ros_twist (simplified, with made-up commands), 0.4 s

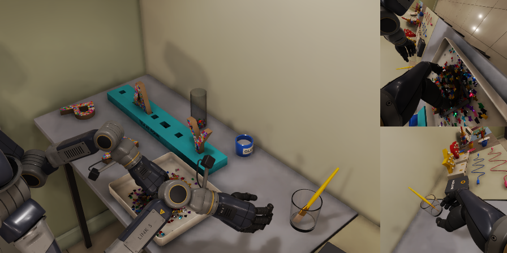R 607 -474 119, 88 5 -47, 4 -100 -4, 32, tips 15 23 124, 21 71 125, 4 70 125, -12 71 122, -28 73 109. L 477 -211 28, 41 0 -91, 1 100 0, 81, tips 14 -1 125, 24 -98 126, 7 -97 125, -10 -41 58, -22 -41 52. Base. Camera -3 -948 926, 51 62 -59, 76 -65 -2

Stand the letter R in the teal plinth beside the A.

right_twist: {linear: {x: 0.000, y: 0.000, z: 0.000}, angular: {x: 0.00, y: 0.00, z: 0.00}}
right_gripper: {position: 0.033}
right_thumb: {thumb_x: 0.000, thumb_y: 0.000, thumb_z: 0.000}
right_index: {index_x: 0.000, index_y: 0.000, index_z: 0.000}
right_middle: {middle_x: 0.000, middle_y: 0.000, middle_z: 0.000}
right_ring: {ring_x: 0.000, ring_y: 0.000, ring_z: 0.000}
right_little: {little_x: 0.000, little_y: 0.000, little_z: 0.000}
left_twist: {linear: {x: 0.004, y: -0.003, z: 0.080}, angular: {x: -0.32, y: 0.01, z: 0.31}}
left_gripper: {position: 0.066}
left_thumb: {thumb_x: 0.000, thumb_y: 0.000, thumb_z: 0.000}
left_index: {index_x: 0.000, index_y: 0.002, index_z: 0.000}
left_middle: {middle_x: 0.000, middle_y: 0.000, middle_z: 0.000}
left_ring: {ring_x: 0.000, ring_y: 0.000, ring_z: 0.000}
left_little: {little_x: -0.001, little_y: -0.002, little_z: -0.002}
cmd_vel: {linear: {x: 0.000, y: 0.000}, angular: {z: 0.000}}
